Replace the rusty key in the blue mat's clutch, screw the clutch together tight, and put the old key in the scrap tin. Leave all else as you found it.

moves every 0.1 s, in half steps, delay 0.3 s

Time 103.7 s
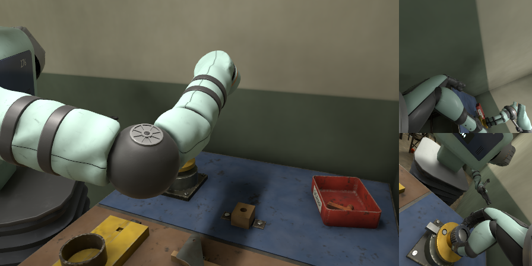C522 R488575412500600500417499556034t514516604i520562605m506563605e483544335 L428574462568469433427476437081t513510603i518411604m503410605e316561450

R500496500500600500500t501518496
R500498500502600499500t502516497i499493499m500493498
R500498500502600499500t501514497i499494499m500494498e489494466
R500498500500600500500t501512498m500494499
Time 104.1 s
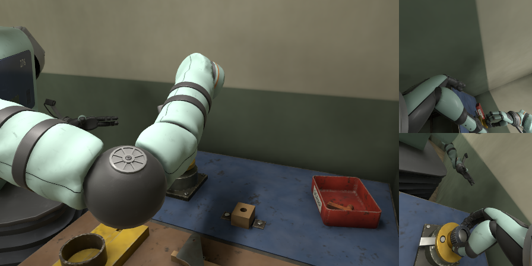C522 R487575412500600499463501593034t512516604i520562605m505563605e480547325 L427574462568469433427476437081t513510603i518411604m503410605e316561450

R499498498500600500500i499495499e505490507
R499496498500602500500i499494499
R500498500500602500500t501513497i499493499m500492498
R500498500500602500500
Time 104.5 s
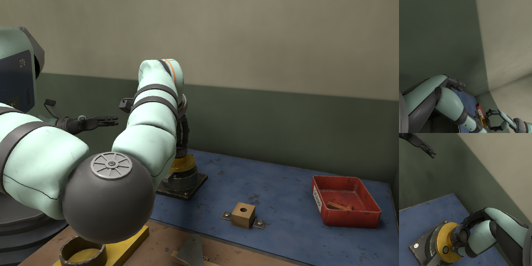C522 R487575412500600500537500593035t513516604i520563605m505564605e478545318 L427574462568469433427476437081t513510603i518411604m503410605e316561451

R499496498500594500500t500510498i499494499m500494498
R499496498499562498500t500503500i500498500m500498500
R499496498499520498500t500499500i500501500m500501500
R499498496501466502500t500499500i500502500m500502500
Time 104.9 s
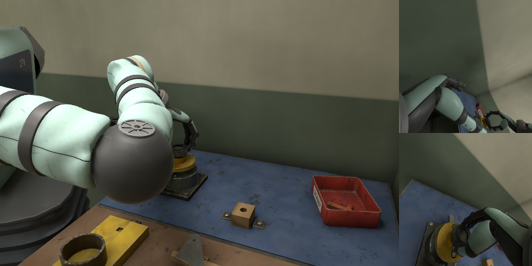C522 R487575412500600500591500542035t513516604i520563605m506564605e482541327 L427574462568469433427476437081t513510603i518411604m503410605e316561451

R497498497501422502500t500499500i500503500m500503500
R499498496500402500500t500498500i500503500m500503500
R499496498502398499500t500495500i500504500m500505500e470534438
R498496501502398499500t500496500m500503500
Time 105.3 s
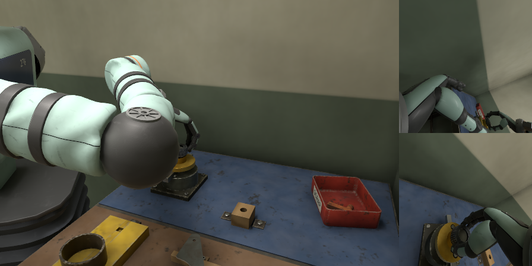C522 R487575412499600500590501543039t513514605i520565605m506566605e484538331 L427574462568469433427475437081t513510603i518411604m503410605e316561451

R498496501502398499500i500502500m500501500
R500496500503398501500e497510497
R500496500503398501500
R500496500503400501500i500499500
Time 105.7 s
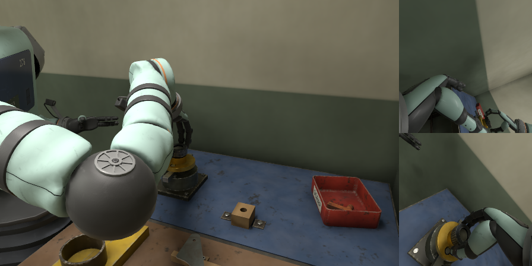C522 R487576412500600499535501594047t513510605i520569605m506570605e478545319 L427574462568469433427476437081t513510603i518411604m503410605e316561451

R501494502500400500500t500503500i500497500m500497500e517498556
R496496501500398500500t500505500i500495500m500495500
R496496501500406500500i500495500m500495500
R498496501500440500500t499505500i500495500m500495500
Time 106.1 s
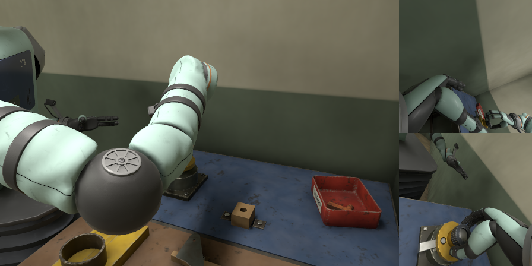C522 R488575411500600500461500592047t513510605i520569605m506569605e479546322 L428574462568469433427476437081t513510603i518411604m503410605e316561451

R498496501500482500500t499504500m500496500
R497498499500540500500t500507499i499497499m499497499
R497498497499588498500t501516497i499493499m499494498
R497496497499606498500t503523494i498490498m499491497
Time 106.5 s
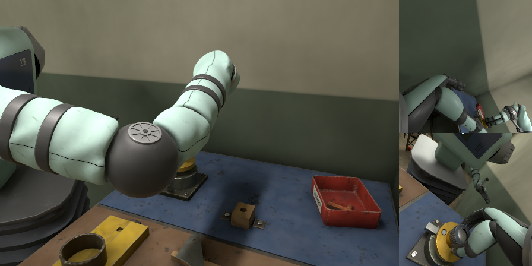C522 R488575412500600500418499557038t513513605i520564606m506564605e483544334 L428574462568469434427475437081t513510603i518411604m503410605e316561450

R497496499502610499500t503521495i499490498e479506438
R497496499502612499500t504522495i499487498m500488497
R496496500502610499500t504521495m500489497e491492471
R496496500502610499500t504519495i498488497
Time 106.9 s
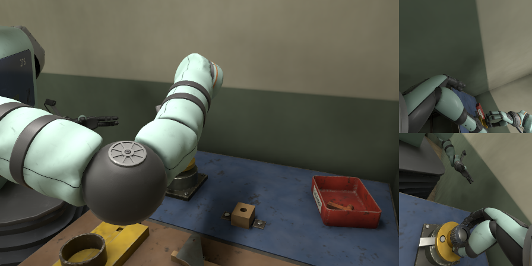C522 R488575412500600499467501595035t512516604i520563605m505563605e480545324 L427574462568469433427476437081t513510603i518411604m503410605e316561450

R496496500502610499500t504517496i498490498m500491498
R496496500502610499500t503515497i498491498m500492498
R498496501502604499500t502510498i499493499m500494499
R498496501501568497500t500504500i500497500m500498500
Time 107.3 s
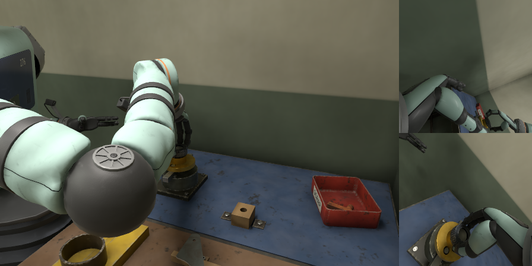C522 R488575412500600499548501588034t512516604i520563605m505563605e478544318 L427574462568469433427476437081t513510603i518411604m503410605e316561450

R498496501499522498500t499500500i501500500m500501500
R497496499500462500500t500499500i500501500m500501500
R497498499501414502500t500499500i500502500m500502500
R497498497500394500500t500498500i500503500m500502500e474528443
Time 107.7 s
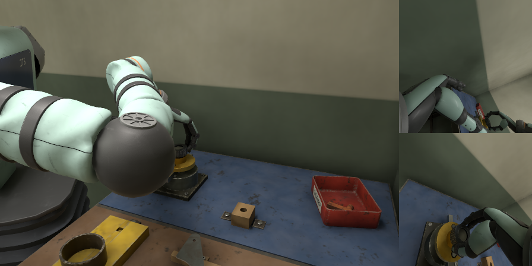C522 R488575412501600500589499545036t512514605i520564605m505563606e483539328 L427574462568469433427476437081t513510603i518411604m503410605e316561450

R497496499500390500500t500495500i500505500m500505500
R500496500502390499500t500496500i500504500
R500496500502390499500i500502500m501504500e501510508
R498496501500390500500t501499500i499500500m501500500
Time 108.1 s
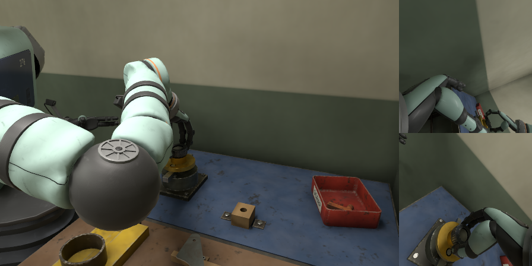C522 R487576412500600499546501589041t512513605i520567606m505566606e479543319 L427574462568469433427476437081t513510603i518411604m503410605e316561451

R498496501501390502500t501504500i500497500m500497500
R498496501503390501500t501506500i500495500m500495500
R496496501502396499500t500505500i500495500m500495500
R496496501500432500500t500504500i500495500m500494500
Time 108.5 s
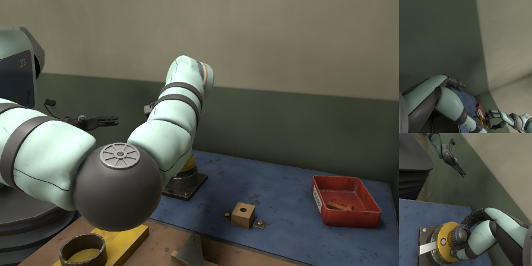C522 R488575412500600499465501594047t512510605i520569606m506570606e479544321 L427574462568469433427476437081t513510603i518411604m503410605e316561451

R497496499499480498500t500501500i500499500m500499500
R497498499499538498500t500509498i499496499m500497498
R497498499497586499500t500518496i499493498m500494497e481520439
R497498497500606500500t502522495i499490498m500491497
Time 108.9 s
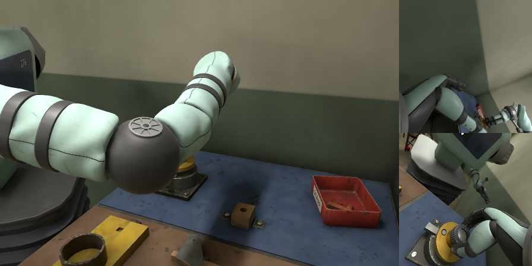C522 R488575412499600501418499557038t514513605i520564606m505564606e483542334 L428574462568469433427475437081t513510603i518411604m503410605e316561450

R497496499502610499500
R497496499500610500500t504521495i499489498m499489498e485490450
R497496499500610500500
R498496501502610499500
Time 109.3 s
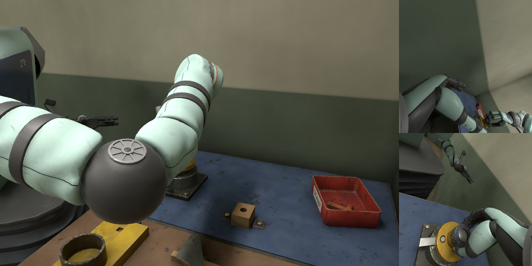C522 R488575412500600500468500595035t512516604i520563605m506564605e480544324 L427574462568469433427476437081t513510603i518411604m503410605e316561450

R497496499502610499500t503520495e511488524
R497496499500610500500t503519495i498490498m500490497
R498496501499604498500t502513497i499492499m500493498
R498496501499568496500t500505500i500497500m500497500
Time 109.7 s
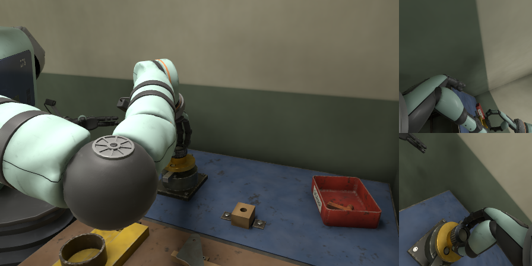C522 R488575412500600500548500588034t513516604i520563605m505564605e479541317 L427574462568469433427476437081t513510603i518411604m503410605e316561451

R497496499499520498500t499500500i500501500m500501500
R497496497500462500500t500499500i500502500m500502500
R497498497500414500500t501499500i500502500m500502500
R499498496500394500500t500498500i500502500m500502500
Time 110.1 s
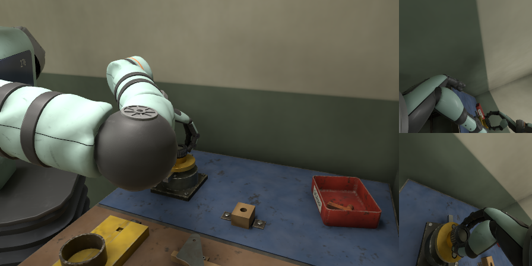C522 R488575412500600500589500545036t512515605i520563605m505564605e483537328 L427574462568469433427475437081t513510603i518411604m503410605e316561451

R499498498500390500500t500495500i500504500m500504500
R500498500502388499500t500496500i500504500m500504500e490512485
R501496502502390499500i500503500m500502500
R499496503500390500500i499500500m500499500
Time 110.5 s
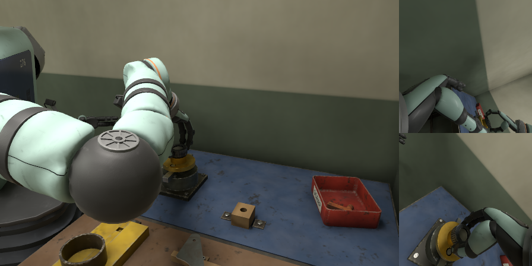C522 R487576412499600499546501589041t513513605i520566605m505567605e480540319 L427574462568469433427476437081t513510603i518411604m503410605e316561450

R498496501500390500500t500504500i500497500m500497500e517508556
R498496501503390501500t500505500i500495500m500495500
R498496501503396501500t500505500i500495500m500495500
R498496501500432500500t500504500i500495500m500495500
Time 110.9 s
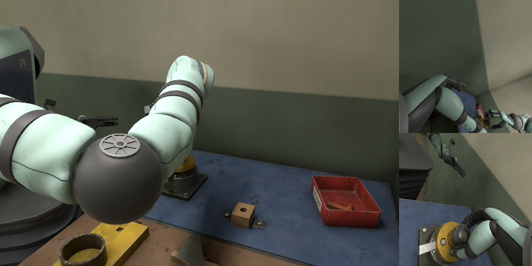C522 R488576412500600499465501594046t513510605i520569605m505569605e480542320 L427574462568469433427476437081t513510603i518411604m503410605e316561451

R496496500497472499500t500501500i500499500m500499500
Rt500509498i499496499m500496498
Rt501518496i499493499m500493498
Rt501522494i499491498m500491497
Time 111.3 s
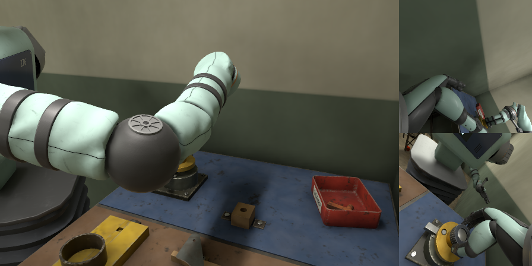C522 R488575412499600501418499557038t513514605i520564605m505564606e483541334 L428574462568469433427475437081t513510603i518411604m503410605e316561450

Rt502521495
R498496501500506500500t501518496m500491498
R498498501499542498500i499492499
R497498499499580498500t501515497i499493499m500492498
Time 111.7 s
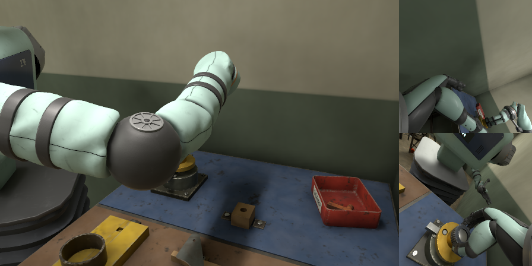C522 R488575412499600500417500556034t513516604i520563605m505564605e484540334 L428574462568469433427476437081t513510603i518411604m503410605e316561450

R497498499502598499500i499494499m500493498
R499498498502600499500t501516497i499493499m500492498
R499498498500600500500t502518496i499492499e484494451
R498498501500600500500t502519496i499491499m500490498
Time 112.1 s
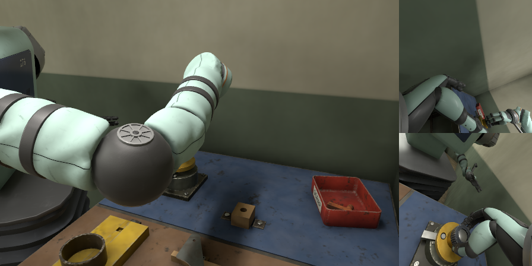C522 R487575412500600499446500584035t512516604i520562605m505563605e482542327 L427574462568469433427476437081t513510603i518411604m503410605e316561450

R498498501500600500500t502518496
R497498499500602500500e507490508
R499498498500602500500t502516497i499492499m500491498
R500498500500602500500
